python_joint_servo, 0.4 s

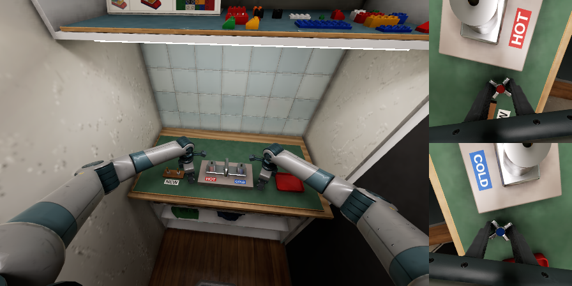R joints 49 27 -67 75 55 -82 -25, 642 -201 29, 0 1 -100, 93 -37 0, 42. L joints 53 27 -74 73 59 -78 -24, 647 191 29, 0 0 -100, -94 -35 1, 38. Torso joints 932. Base. Camera 139 8 821, 71 7 -70, 9 -100 0
right.servo_j([0.848, 0.470, -1.166, 1.304, 0.953, -1.424, -0.444])
right.gripper.move(0.042)
left.servo_j([0.923, 0.463, -1.297, 1.273, 1.034, -1.364, -0.426])
left.gripper.move(0.038)
torso.move(0.932)
base.move(0.000, 0.000, 0.000)

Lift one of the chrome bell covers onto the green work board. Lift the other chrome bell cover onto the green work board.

right.servo_j([0.854, 0.473, -1.166, 1.315, 0.958, -1.435, -0.439])
right.gripper.move(0.060)
left.servo_j([0.926, 0.473, -1.296, 1.299, 1.030, -1.372, -0.412])
left.gripper.move(0.060)
